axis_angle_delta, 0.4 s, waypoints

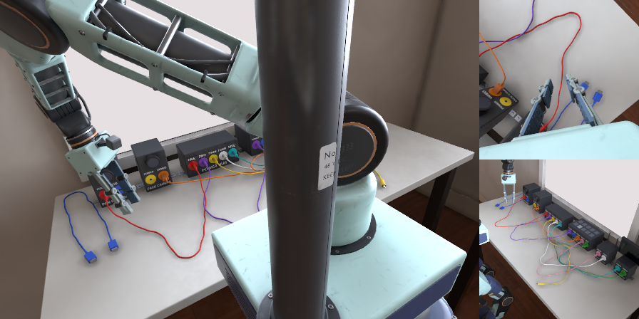R 441 273 879, -13 -22 -97, -85 53 -1, 34. Base. Camera -217 245 1303, 79 -36 -50, -46 -88 -10

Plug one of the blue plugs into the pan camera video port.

position: -2.4 4.2 -1.2; rotation: 0.01 0.00 -1.00 32.1
base: 0.0 0.0 0.0
